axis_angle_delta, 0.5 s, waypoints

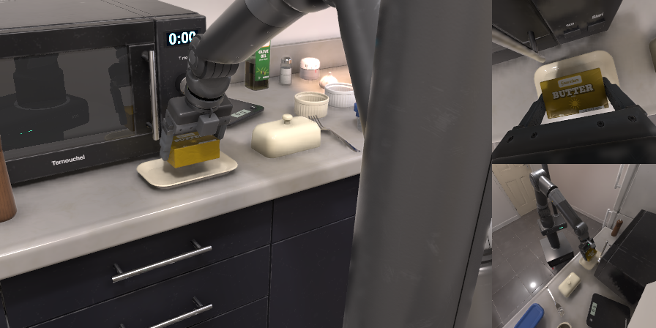R 720 179 60, 41 16 -90, 37 -93 0, 98. Camera -252 258 471, 89 -17 -42, -18 -98 2

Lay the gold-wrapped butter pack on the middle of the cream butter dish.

position: 1.3 0.5 -3.2; rotation: 0.38 -0.90 0.21 0.1; gripper: 9.6
